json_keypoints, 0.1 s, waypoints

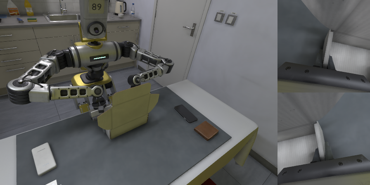R 438 -114 782, 49 1 -87, 1 -100 0, 9. L 437 112 783, 49 1 -87, 1 -100 0, 9. Base. Camera 932 -298 1412, -64 48 -59, 55 83 8
{"right": {"points": [379.3, -114.2, 887.3, 437.4, -98.8, 782.4, 437.7, -128.2, 782.4]}, "left": {"points": [378.2, 111.1, 887.4, 436.9, 97.1, 782.6, 436.6, 126.4, 782.7]}, "base": [0.0, 0.0, 0.000]}

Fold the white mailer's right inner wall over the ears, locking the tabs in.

{"right": {"points": [379.5, -113.3, 887.2, 439.5, -91.2, 783.2, 439.7, -135.5, 783.4]}, "left": {"points": [378.4, 111.3, 884.8, 438.5, 90.0, 780.8, 438.2, 134.3, 781.0]}, "base": [0.2, -0.1, -0.001]}
